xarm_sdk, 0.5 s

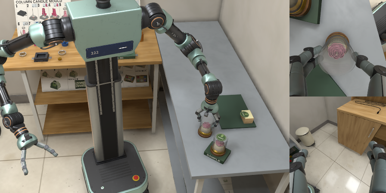R 393 -417 953, 80 34 -50, 41 -91 2, 126, tips 0 -75 146, 12 74 147, -12 74 147. L 368 447 907, 0 0 -100, -72 -69 0, 61, tips 0 39 145, 12 -39 146, -12 -39 147. Base. Camera 1405 -295 2140, -71 26 -65, 34 94 1
right.set_servo_cartesian([393.3, -416.8, 952.9, 177.5, -60.1, 26.2])
right.set_gripper_position(850)
right.move_thumb(0.0, -74.9, 145.6)
right.move_index(11.5, 73.6, 146.7)
right.move_middle(-11.5, 73.6, 146.7)
left.set_servo_cartesian([368.2, 446.6, 907.5, -179.9, 0.3, -46.0])
left.set_gripper_position(409)
left.move_thumb(0.0, 38.5, 145.1)
left.move_index(11.5, -39.5, 146.5)
left.move_middle(-11.5, -39.2, 146.6)
base.move(0.0, 0.0, 0.0)

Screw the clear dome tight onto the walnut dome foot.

right.set_servo_cartesian([392.9, -417.1, 952.9, 177.4, -60.1, 26.2])
left.set_servo_cartesian([367.1, 446.7, 902.5, -180.2, 0.0, -67.8])
left.set_gripper_position(306)
left.move_thumb(0.0, 15.9, 140.1)
left.move_index(11.5, -19.6, 143.5)
left.move_middle(-11.5, -20.3, 143.6)
